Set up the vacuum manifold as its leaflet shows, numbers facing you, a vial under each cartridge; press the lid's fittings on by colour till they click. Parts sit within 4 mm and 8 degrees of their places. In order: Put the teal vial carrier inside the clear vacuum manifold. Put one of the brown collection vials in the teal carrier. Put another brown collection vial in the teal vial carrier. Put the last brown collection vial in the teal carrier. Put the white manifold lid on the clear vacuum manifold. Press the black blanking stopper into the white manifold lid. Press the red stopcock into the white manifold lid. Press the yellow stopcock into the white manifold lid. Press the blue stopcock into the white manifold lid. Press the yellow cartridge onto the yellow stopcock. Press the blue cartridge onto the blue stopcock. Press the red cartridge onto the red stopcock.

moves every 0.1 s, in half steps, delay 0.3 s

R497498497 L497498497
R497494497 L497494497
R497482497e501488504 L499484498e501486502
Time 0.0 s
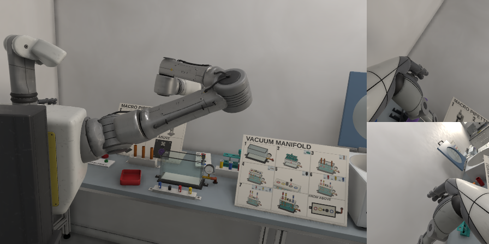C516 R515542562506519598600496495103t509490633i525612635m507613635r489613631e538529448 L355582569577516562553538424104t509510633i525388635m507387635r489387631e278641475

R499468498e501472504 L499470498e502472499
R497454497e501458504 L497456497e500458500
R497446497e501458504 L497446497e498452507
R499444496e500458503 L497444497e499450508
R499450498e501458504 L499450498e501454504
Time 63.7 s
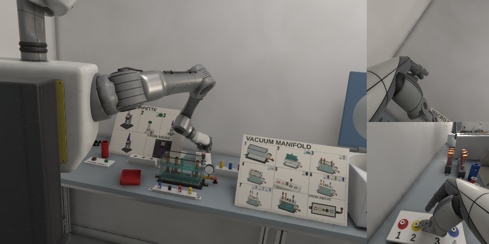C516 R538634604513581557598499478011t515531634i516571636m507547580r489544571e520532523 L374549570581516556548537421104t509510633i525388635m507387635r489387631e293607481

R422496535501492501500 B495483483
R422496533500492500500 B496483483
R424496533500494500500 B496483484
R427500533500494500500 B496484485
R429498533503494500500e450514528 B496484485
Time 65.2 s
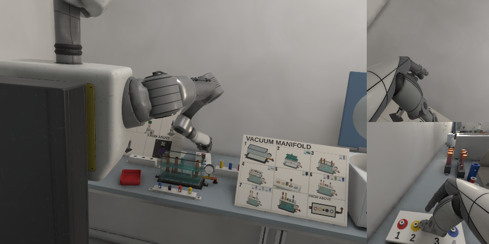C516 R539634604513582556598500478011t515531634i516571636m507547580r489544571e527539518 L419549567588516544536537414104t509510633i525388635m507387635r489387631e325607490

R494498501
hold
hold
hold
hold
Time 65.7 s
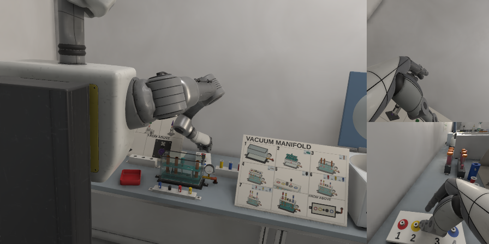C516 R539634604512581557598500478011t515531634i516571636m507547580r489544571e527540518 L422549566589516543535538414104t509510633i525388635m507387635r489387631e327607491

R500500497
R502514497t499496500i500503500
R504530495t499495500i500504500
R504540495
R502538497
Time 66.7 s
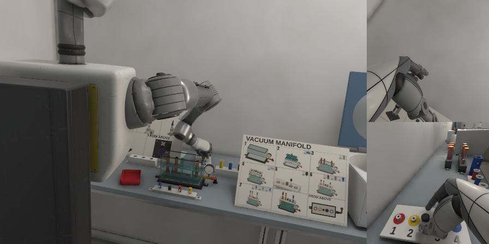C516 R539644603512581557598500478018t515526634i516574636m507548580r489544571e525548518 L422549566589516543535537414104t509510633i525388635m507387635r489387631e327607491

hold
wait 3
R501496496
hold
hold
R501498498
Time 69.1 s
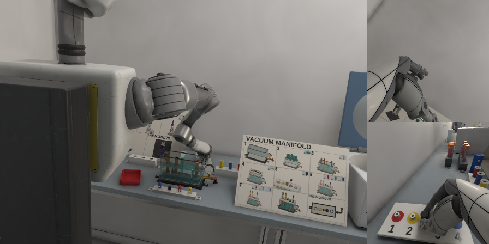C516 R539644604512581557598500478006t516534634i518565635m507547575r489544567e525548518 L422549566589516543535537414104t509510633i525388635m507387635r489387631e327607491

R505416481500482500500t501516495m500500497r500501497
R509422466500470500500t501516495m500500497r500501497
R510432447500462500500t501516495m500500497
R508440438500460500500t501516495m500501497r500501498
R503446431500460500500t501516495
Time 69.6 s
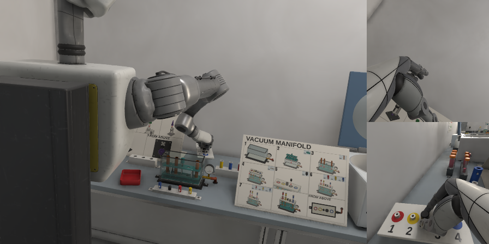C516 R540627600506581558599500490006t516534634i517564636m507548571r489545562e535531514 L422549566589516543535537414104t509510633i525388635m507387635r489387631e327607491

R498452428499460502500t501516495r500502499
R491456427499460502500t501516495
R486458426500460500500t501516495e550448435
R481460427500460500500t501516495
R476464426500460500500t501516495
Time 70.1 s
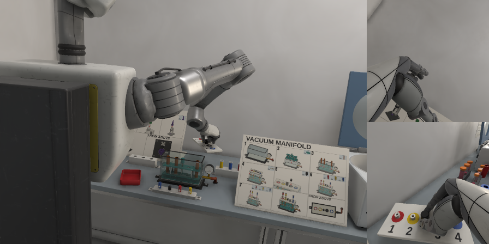C516 R539614584486581556597500525006t516534634i517564636m507549568r489547560e553513498 L422549566589516543535538414104t509510633i525388635m507387635r489387631e326607491

R471468427499460502500t501516495e554488423
R466470430499460502500t501516495e553496422
R461474432500460500500t501516495e548506426
R455478434500458500500t501516495e537504433
R448484440500458500500t501516495e531508440
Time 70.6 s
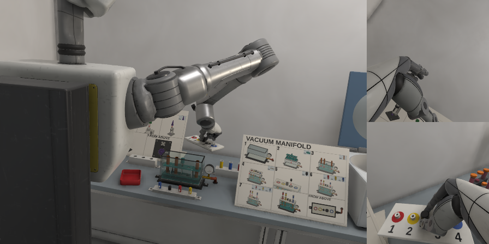C516 R532606565467582548583500556006t516534634i517564636m507549568r489547560e566505479 L422549566589516543535538414104t509510633i525388635m507387635r489387631e326607490

R443488443499460502500t501516495e524510453
R439496448499460502500t501516495e520518465
R439504455500462503500t501516495e517524475
R449518465502466501500t501516495e513532490
R460526477502472501500t501516495e509534502
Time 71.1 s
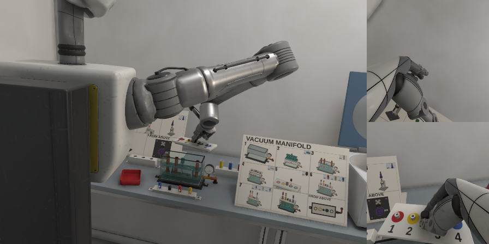C516 R519603550453582533558500581006t516534634i517564636m507549568r489547560e574507465 L422549566589516543535538414104t509510633i525388635m507387635r489387631e327607491

R475528486500480500500t501516495e505530506
R488524493499488502500t501516495e504526505
R497514498499494502500t500516495e503518502
R498504499t500516495e502514501
Rt500516495
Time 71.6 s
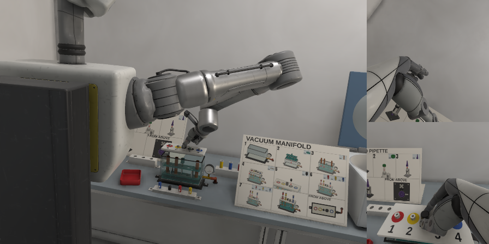C516 R510609544447582523539500592006t516534634i517564636m507549568r489547560e577514463 L422549566589516543535537414104t509510633i525388635m507387635r489387631e327607491

Rt500516495
Rt500516495
Rt500516495
Rt500516495
Rt500516495
R497498498t500516495
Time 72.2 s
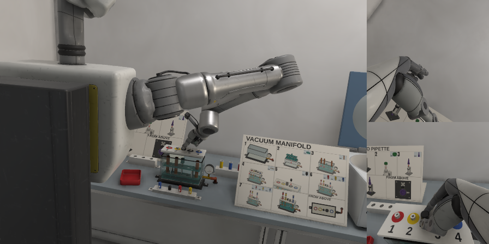C516 R510610544446582522538500592006t516534634i517564636m507549568r489547560e577516463 L422549566589516543535538414104t509510633i525388635m507387635r489387631e327607491

Rt500516495
Rt500516495
Rt500516495
Rt500516495
Rt500516495
R497500498503500500500t500516495
R497508498503502500500t500516495
R497512498503502500500t500516495e504528501
R498510496t500516495
R500506497t500516495
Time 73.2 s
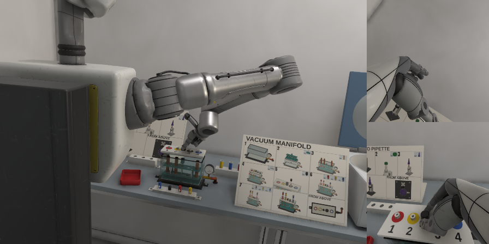C516 R510611544447581523539499592006t516534634i517564636m507549568r489547560e577517463 L422549566589516543535538414104t509510633i525388635m507387635r489387631e327607491

R500506497t500516495e503516500
R498506499t500516495e503520500
R500506497t500516495e502516501
Rt500516495e500514500
R497500498t499516495
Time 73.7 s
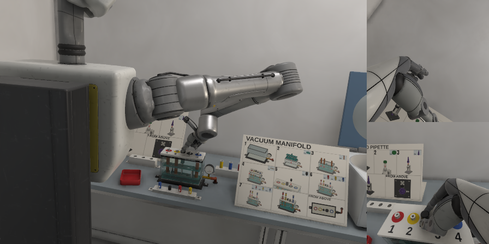C516 R510614544447581524539499592006t516534634i517564636m507549568r489547560e579522462 L422549566589516543535538414104t509510633i525388635m507387635r489387631e327607491

R497498498t499516495
Rt499516495
Rt499516495
R500498497t499508498i501492498
Rt500499500i500499500
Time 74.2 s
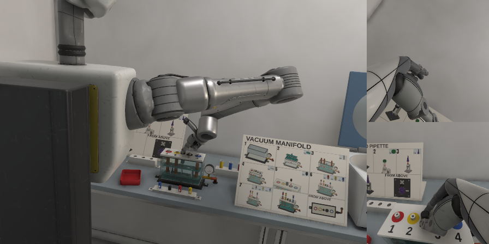C516 R510615544447581524539499592006t516534634i517564636m507549568r489547560e579524461 L422549566589516543535538414104t509510633i525388635m507387635r489387631e327607491

Ri500501500
hold
Rt500500499i500501500
Rt500499500
Rt499495500i499505500m500500501
Ri499506499m500500502r500498505
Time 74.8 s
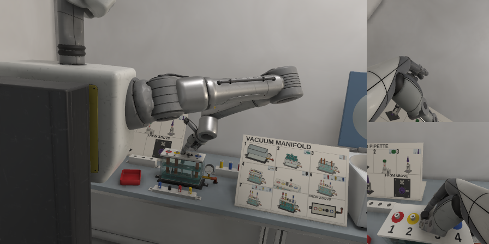C516 R510615544447581524539499592010t515532634i517567636m507549568r489547560e579524461 L422549566589516543535538414104t509510633i525388635m507387635r489387631e327607491

Rt500497500m500498507
Rt500501500m499499505r500499506
Rm499499508r500499506
Ri500499500r500499505
R497490498m500500506r500498504
R497474498m500500502r500499502e503494490
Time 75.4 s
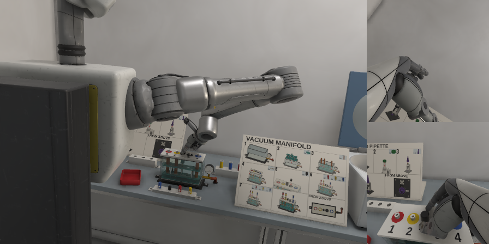C516 R510615544447581524539499592015t515529634i516573635m507547574r489545567e579524461 L422549566589516543535538414104t509510633i525388635m507387635r489387631e327607491

R495460494500506497500m500500502
R491458485498518496500
R485468473496528495500
R478488463495534494500
R473506454495536494500
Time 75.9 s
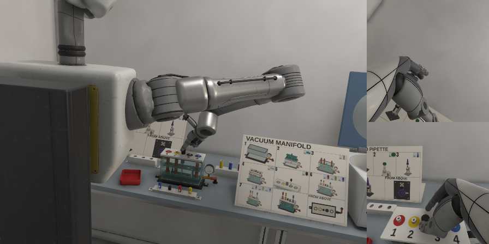C516 R509608543449582526544499590014t515529634i516572635m507547579r489543571e579522459 L422549566589516543535538414104t509510633i525388635m507387635r489387631e327607491

R472518451495538494500
R471524450493540492500
R472532448493540492500
R469542445492540494500e456566593
R469554443492538494500e443580593
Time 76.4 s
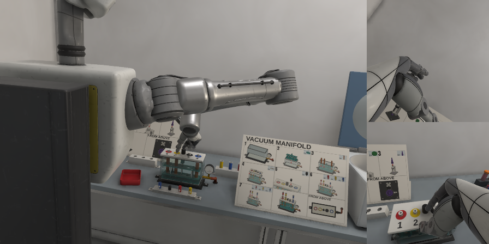C516 R505610532464586536570500571014t515529634i516572635m507547580r489543571e577529468 L422549566589516543535538414104t509510633i525388635m507387635r489387631e327607491

R467564444492538494500e438596586
R469580445491534495500e434602573
R474586455492528497500e430580567
R481586465495520496500e435554561
R489576479e446532547
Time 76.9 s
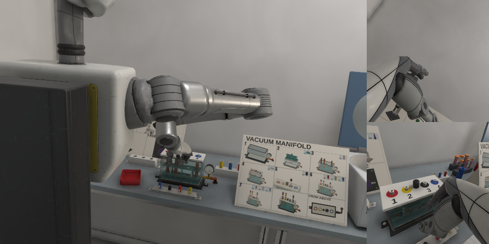C516 R498624519480590539589500545014t515529634i516572635m507547580r489543571e564550488 L422549566589516543535537414104t509510633i525388635m507387635r489387631e327607491

R496564489498504499500e460518532
R498550496e472510524
R500534497e477506517
R500520497e483498515
R500510497e485494513
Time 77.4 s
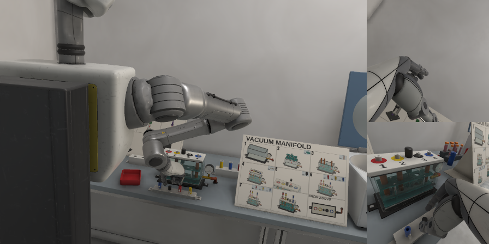C516 R496643514484590540593500537014t515529634i516572635m507547580r489543571e551559499 L422549566589516543535537414104t509510633i525388635m507387635r489387631e327607491

Re489492511
hold
hold
hold
hold
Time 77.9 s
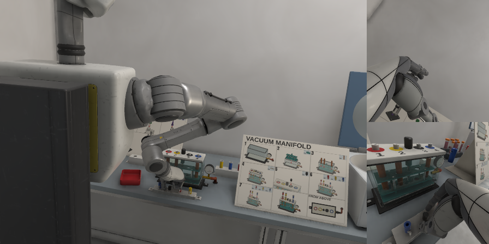C516 R496646514485591539593500537014t515529634i516572635m507547580r489543571e548558502 L422549566589516543535537414104t509510633i525388635m507387635r489387631e327607491

hold
hold
R501500498
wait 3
Rt500504500i500497500e496494505
R501500498t501505500i501495500e490490510
Rt501505500
Rt501505500i501495500
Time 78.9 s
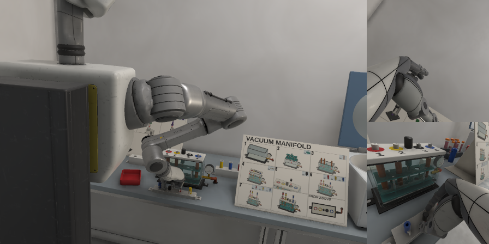C516 R496646514484591539593500537014t515529634i516572635m507547580r489543571e548557502 L422549566589516543535538414104t509510633i525388635m507387635r489387631e327607491

Rt501504500i500496500
Rt501504500i500496500
Rt501505500i500495500
Rt501505500i500495500
Rt500503499i500497499
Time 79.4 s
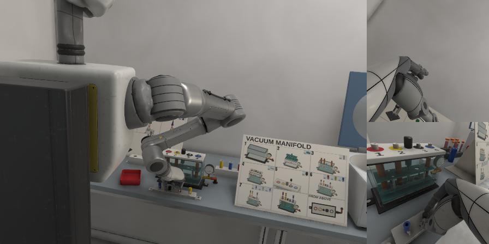C516 R496646514484591539593500537004t516536634i517565635m507547580r489543571e547556503 L422549566589516543535537414104t509510633i525388635m507387635r489387631e327607491

R501498498t500506498i501494498m500500497r500500497
R501486498t500505498e487480513
R500468500t501507498m500500496r500500497e480456525
R500446503500496500500t501506499m500500497r500501497e485430526
R505428506500492500500m500500497e504416511
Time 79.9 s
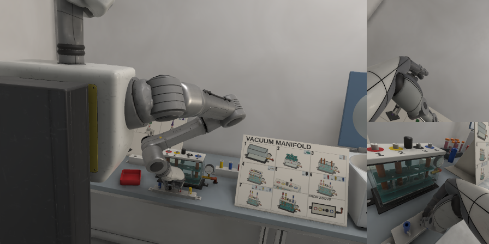C516 R496646514485591539593500537002t516537635i517563636m507547579r489543570e547555503 L422549566589516543535537414104t509510633i525388635m507387635r489387631e327607491

R513410515500488500500r500501498
R523402526498486499500
R532402540500486500500
R539410551500486500500
R546420558500486500500
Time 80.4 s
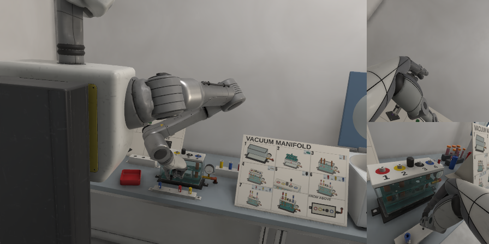C516 R498629517482591538590500543001t516537635i517563636m507547574r489545566e550532504 L422549566589516543535537414104t509510633i525388635m507387635r489387631e327607491

R549432564500486500500
R548448562500488500500
R546464558502488501500
R539484551502490501500
R532500540501492498500
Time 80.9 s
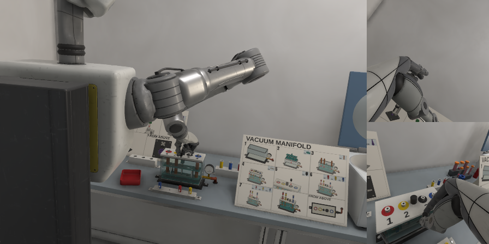C516 R509609531478591535585500553001t516537635i517563636m507547574r489545566e562508486 L422549566589516543535538414104t509510633i525388635m507387635r489387631e327607491

R520514523t501507498i501493498m500500499
R508520509t500508498r500500499
R500514500502500501500t501506498i501494498
R498504499t500506498
Rt500506498
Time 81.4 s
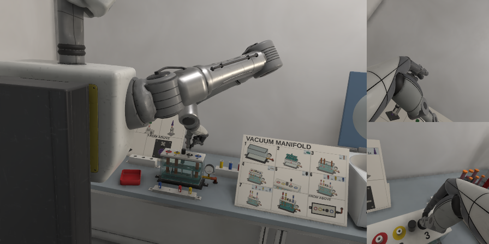C516 R517608542476591534581500559001t516537635i517563636m507547574r489545566e566507481 L422549566589516543535538414104t509510633i525388635m507387635r489387631e327607491

Rt500506499
hold
hold
R498502496
R496504495498500499500
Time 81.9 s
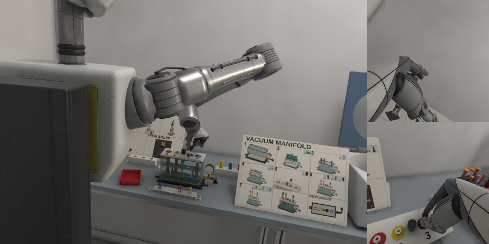C516 R517610542475591534581500559002t516537635i517563635m507547574r489545565e566508481 L422549566589516543535538414104t509510633i525388635m507387635r489387631e327607491

R495506496
R498506499
R498508499
R500508497
hold
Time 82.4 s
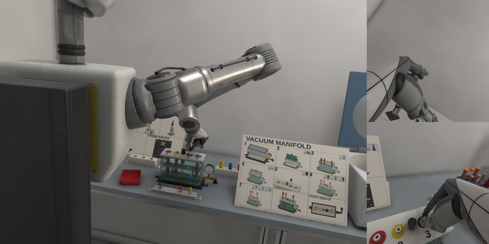C516 R516611542475591533581500559002t516537635i517563635m507547573r489545565e566509482 L422549566589516543535538414104t509510633i525388635m507387635r489387631e327607491

hold
hold
R498498499t501511496i501491497r500500501
Rt501517494i502485495m500500499r500500499
R498500499t502520493i503482494m500500497r500501498
